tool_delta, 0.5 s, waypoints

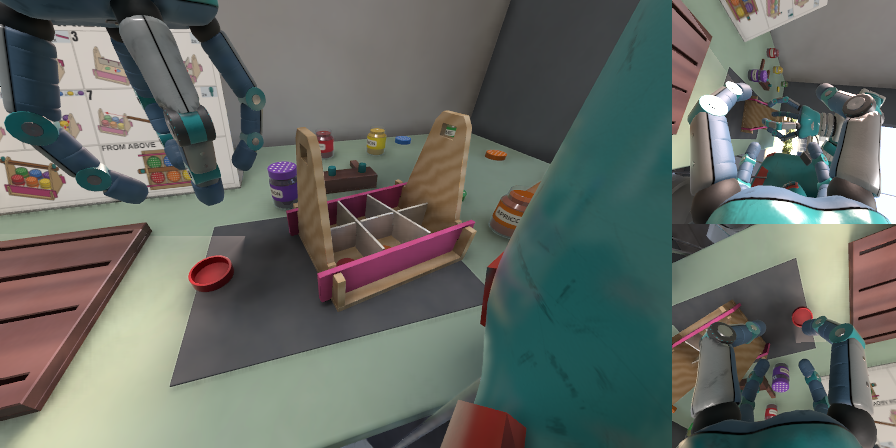R -101 64 147, 1 100 1, -66 0 75, 56, tips 0 -35 123, 34 0 123, 0 35 123, -34 0 123. L -261 -6 68, 50 23 83, -53 -69 50, 90, tips 0 52 123, 52 0 123, 0 -52 123, -52 0 123. Base. Head -49 38. Camera 184, 0 61 79, 100 0 0

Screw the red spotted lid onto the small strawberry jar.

R512487575500500500499t500500500i500500500m500500500r500500500 L497524474482481500501t500500499i500500499m500500500r500500500 B500500500
